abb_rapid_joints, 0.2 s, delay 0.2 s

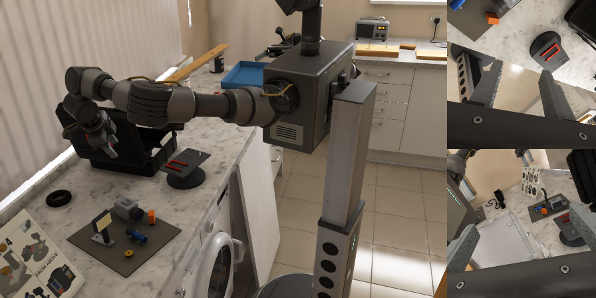R joints -3 58 35 135 -52 46 -89, 338 -275 1356, 14 99 -7, 97 -15 -17, 110. L joints 132 63 -131 80 -79 43 -38, 495 502 1281, 8 -46 -89, 57 -71 42, 45. Torso joints 924. Base. Camera -428 1258 1927, 48 -72 -51, -85 -53 -5
T_ROB_R: MoveAbsJ [-2.6,58.3,34.9,135.2,-52.5,45.9,-88.7], vmax, fine, tool0;
T_ROB_R: g_MoveTo 110.0;
T_ROB_L: MoveAbsJ [132.3,63.3,-130.9,79.6,-79.4,43.2,-38.3], vmax, fine, tool0;
T_ROB_L: g_MoveTo 45.3;
Set_torso [924.3];
Set_base [0.0,0.0,0.0];

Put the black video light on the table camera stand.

T_ROB_R: MoveAbsJ [-2.6,58.3,34.9,135.3,-52.4,45.9,-88.6], vmax, fine, tool0;
T_ROB_L: MoveAbsJ [120.6,58.5,-130.7,71.4,-76.5,32.0,-15.6], vmax, fine, tool0;
